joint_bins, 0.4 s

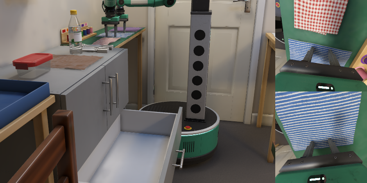R joints 7 21 -31 96 22 -90 121, 459 -199 813, 0 0 -100, 100 0 0, 50. L joints 43 16 -87 83 46 -76 -18, 467 6 813, -1 0 -100, 100 1 -1, 50. Torso joints 848. Base. Camera -172 2040 1127, 21 -92 -32, -98 -22 0

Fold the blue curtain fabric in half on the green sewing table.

128 128 128 127 128 128 128 101 129 127 128 127 129 127 128 101 128 128 128 128
